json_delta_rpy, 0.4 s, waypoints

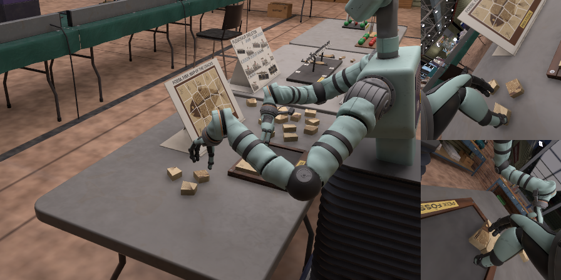R 407 110 71, 0 18 -98, -18 97 18, 54, tips 13 6 104, 18 73 106, 3 72 105. L 520 372 103, 1 -1 -100, -94 34 -1, 51, tips 13 -7 105, 18 -71 106, 3 -70 105. Base. Camera -56 1443 771, 41 -80 -44, -88 -47 2

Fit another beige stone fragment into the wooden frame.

{"right": {"position": {"x": 4.9, "y": -99.3, "z": 4.3}, "rotation": {"roll": -6.7, "pitch": -0.2, "yaw": 7.8}, "grip": 0.51, "thumb": {"thumb_x": 0.0, "thumb_y": 7.2, "thumb_z": 0.0}, "index": {"index_x": -0.5, "index_y": -4.0, "index_z": 0.0}, "middle": {"middle_x": 0.5, "middle_y": -3.1, "middle_z": 0.0}}, "left": {"position": {"x": -0.1, "y": -0.3, "z": 0.2}, "grip": 0.64, "thumb": {"thumb_x": 0.1, "thumb_y": 0.6, "thumb_z": 0.0}, "index": {"index_x": 0.0, "index_y": 0.3, "index_z": 0.0}, "middle": {"middle_x": 0.0, "middle_y": -0.2, "middle_z": 0.0}}, "base": {"forward": 0.0, "left": -0.2, "turn_left": 0.0}}
